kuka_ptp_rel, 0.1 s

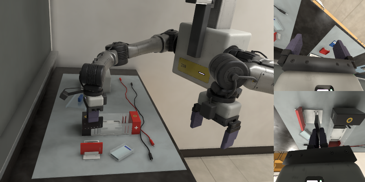R joints 82 -1 -81 52 78 -93 63, 637 38 117, 0 0 -100, -19 -98 0, 7. L joints 106 71 -96 104 98 -98 33, 473 429 243, 0 0 -100, 0 100 0, 94. Torso joints 371. Base. Camera 958 737 573, -54 -74 -40, -83 55 10

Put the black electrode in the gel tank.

R: PTP_REL {A1 0.08, A2 1.76, A3 0.15, A4 3.04, A5 0.28, A6 -0.57, A7 -6.24}
R: GRIP(4.3)
